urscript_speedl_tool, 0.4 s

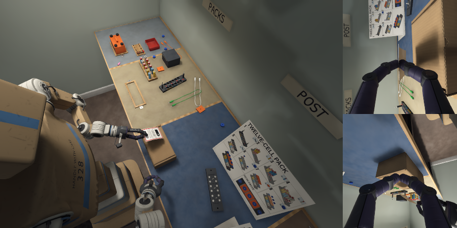R -55 884 151, 9 80 60, -99 0 14, 0, tips 0 -8 145, 0 6 146. L -117 856 361, 96 28 -1, -28 95 -14, 0, tips 0 4 145, 0 -7 146. Base. Camera 1869, 3 86 50, 100 -3 0

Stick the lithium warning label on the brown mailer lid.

speedl(in_tool([-0.002, 0.003, 0.000, 0.00, 0.00, 0.00]), a=5) # right
rq_move(255) # right
set_thumb([0.000, 0.000, 0.000]) # right
set_index([0.000, 0.000, 0.000]) # right
speedl(in_tool([-0.001, 0.000, -0.002, 0.00, 0.00, 0.00]), a=5) # left
rq_move(254) # left
set_thumb([0.000, 0.000, 0.000]) # left
set_index([0.000, 0.000, 0.000]) # left
set_base([-0.001, 0.002, -0.004])
